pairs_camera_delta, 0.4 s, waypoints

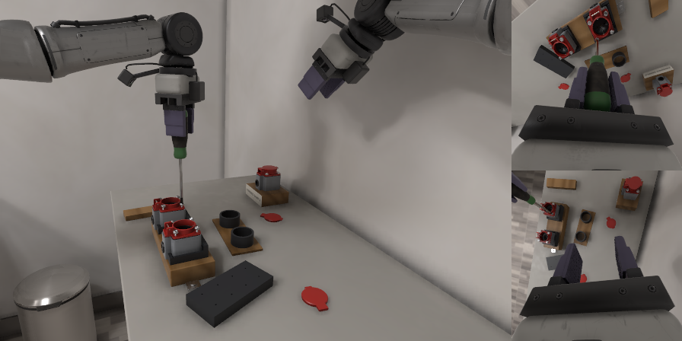R 120 -162 623, -51 55 66, 70 -19 69, 50. L -152 -84 638, -4 96 29, 19 -28 94, 29. Base. Camera 372, 4 -95 -30

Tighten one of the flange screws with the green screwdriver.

R: position x=+0 y=+0 z=+0 | L: position x=+0 y=+4 z=+0 rotation rx=-2.4 ry=+54.6 rz=+16.7 grip=-29 | base forward=+0 left=+0 turn_left=+0.0
